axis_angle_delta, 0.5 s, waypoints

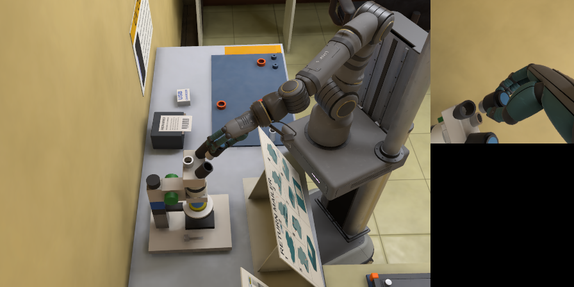R 500 90 407, 52 -25 -82, 86 12 51, 25, tips 12 20 104, 17 57 105, 4 57 105. Base. Camera 792 702 1225, -27 -59 -76, -89 45 -3

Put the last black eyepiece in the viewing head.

position: 0.0 1.2 -2.1; rotation: -0.10 -0.32 0.94 1.6; gripper: 1.0; thumb: 0.2 1.9 -0.6; index: 0.0 -1.1 -0.3; middle: 0.0 -0.5 -0.2
base: 0.0 0.0 0.0
